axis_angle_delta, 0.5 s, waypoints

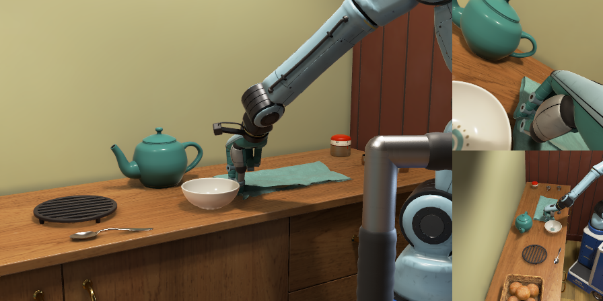R 550 391 20, 9 3 -100, 96 26 9, 0, tips 18 44 148, 29 59 149, 7 59 150, -11 48 78, -25 46 71. Camera -922 397 433, 98 1 -22, 1 -100 -1

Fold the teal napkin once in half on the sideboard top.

position: 0.1 -0.1 0.7; rotation: -0.40 0.92 -0.04 0.4; thumb: 0.3 2.9 -1.0; index: -0.4 -1.4 -0.5; middle: -0.1 -1.3 -0.7; ring: 0.0 0.1 -0.3; little: 0.1 0.1 -0.2
